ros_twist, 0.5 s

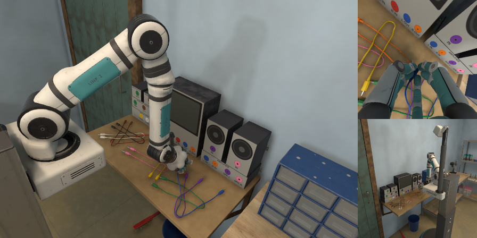R 519 -140 106, 69 7 -72, -11 -97 -21, 18, tips 0 -16 147, 14 -5 147, 10 13 147, -11 15 148, -15 -7 147. Base. Camera -96 -623 853, 63 55 -55, 69 -72 7

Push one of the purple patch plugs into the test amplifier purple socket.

twist: {linear: {x: 0.070, y: 0.191, z: -0.035}, angular: {x: 0.00, y: -0.03, z: -0.17}}
gripper: {position: 0.009}
thumb: {thumb_x: 0.000, thumb_y: 0.000, thumb_z: 0.000}
index: {index_x: 0.000, index_y: 0.000, index_z: 0.000}
middle: {middle_x: 0.000, middle_y: 0.000, middle_z: 0.000}
ring: {ring_x: 0.002, ring_y: -0.005, ring_z: -0.002}
little: {little_x: 0.003, little_y: 0.001, little_z: -0.002}
cmd_vel: {linear: {x: 0.000, y: 0.000}, angular: {z: 0.000}}
